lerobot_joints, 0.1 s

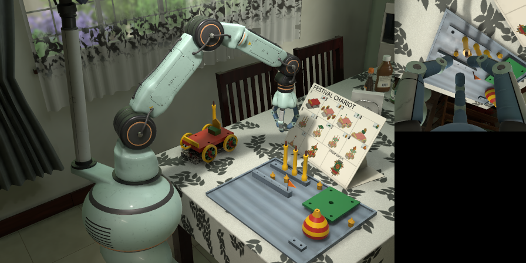R joints 33 34 83 5 58 74, 468 -302 215, -1 1 -100, -32 -95 -1, 28, tips 0 -22 146, 19 11 146, -19 11 147. Torso joints 286. Base. Camera -853 -871 961, 71 53 -47, 57 -82 -6
{"j1.pos": 32.6, "j2.pos": 34.1, "j3.pos": 83.1, "j4.pos": 4.7, "j5.pos": 57.8, "j6.pos": 73.7, "grip.pos": 20, "thumb_x.pos": 0.0, "thumb_y.pos": -21.9, "thumb_z.pos": 146.3, "index_x.pos": 18.6, "index_y.pos": 11.0, "index_z.pos": 146.4, "middle_x.pos": -19.3, "middle_y.pos": 10.7, "middle_z.pos": 146.7, "t1.pos": 286.3, "forward.pos": 0.0, "left.pos": 0.0, "turn_left.pos": 0.0}

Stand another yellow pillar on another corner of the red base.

{"j1.pos": 33.7, "j2.pos": 37.1, "j3.pos": 83.6, "j4.pos": 4.6, "j5.pos": 54.1, "j6.pos": 72.3, "grip.pos": 20, "thumb_x.pos": 0.0, "thumb_y.pos": -22.0, "thumb_z.pos": 146.3, "index_x.pos": 18.7, "index_y.pos": 11.2, "index_z.pos": 146.4, "middle_x.pos": -19.7, "middle_y.pos": 10.6, "middle_z.pos": 146.7, "t1.pos": 286.3, "forward.pos": 0.0, "left.pos": 0.0, "turn_left.pos": 0.0}
